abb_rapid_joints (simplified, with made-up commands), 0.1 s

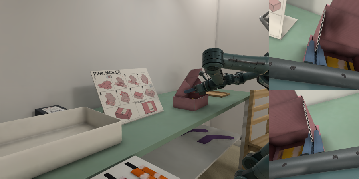R joints 68 21 -86 117 0 -97 89, 517 -29 119, 93 -3 -36, -4 -100 -2, 2. L joints 102 44 -124 130 9 -80 115, 517 173 117, 93 5 -36, 6 -100 3, 2. Torso joints 308. Base. Camera 0 1288 331, 64 -75 -17, -76 -65 0
T_ROB_R: MoveAbsJ [67.8,21.3,-86.2,116.8,0.1,-97.2,88.5], v10, fine, tool0;
T_ROB_R: g_MoveTo 2.3;
T_ROB_L: MoveAbsJ [102.4,43.6,-123.9,129.7,9.4,-79.7,114.8], v10, fine, tool0;
T_ROB_L: g_MoveTo 2.4;
Set_torso [308.0];
Set_base [0.0,0.0,0.0];

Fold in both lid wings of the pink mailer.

T_ROB_R: MoveAbsJ [65.1,21.0,-94.6,115.5,-15.8,-97.3,94.6], v400, fine, tool0;
T_ROB_R: g_MoveTo 3.3;
T_ROB_L: MoveAbsJ [93.0,42.5,-125.9,128.5,-10.2,-87.6,119.1], v400, fine, tool0;
T_ROB_L: g_MoveTo 3.5;
Set_torso [307.2];
Set_base [0.0,-0.1,0.0];
